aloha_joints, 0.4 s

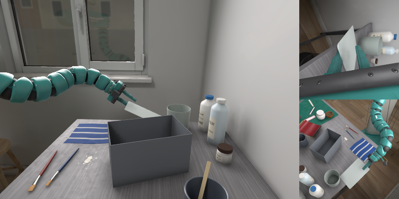R joints -33 9 20 18 -15 -27 156, 777 -260 845, 57 -58 -58, 41 -41 82, 32. Torso joints 700. Camera 247 -956 1146, 65 69 -31, 73 -68 1
[-0.583, 0.159, 0.343, 0.320, -0.254, -0.471, 2.715, 0.29, 0.700]

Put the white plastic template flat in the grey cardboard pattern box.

[-0.591, 0.166, 0.367, 0.320, -0.212, -0.475, 2.691, 0.00, 0.701]
